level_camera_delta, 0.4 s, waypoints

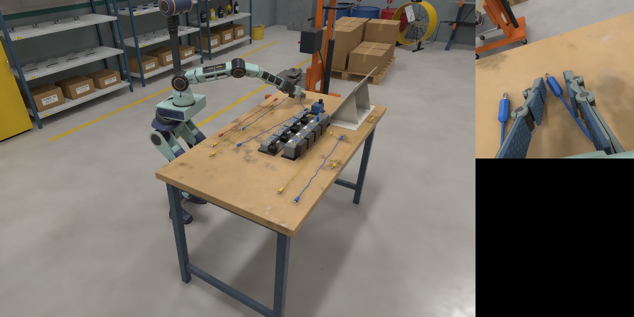R 437 923 2321, 52 51 69, 80 0 -60, 30. Base. Camera 944, -1 53 85, 100 2 0

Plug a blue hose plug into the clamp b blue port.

R501505502499500500470 B500500500
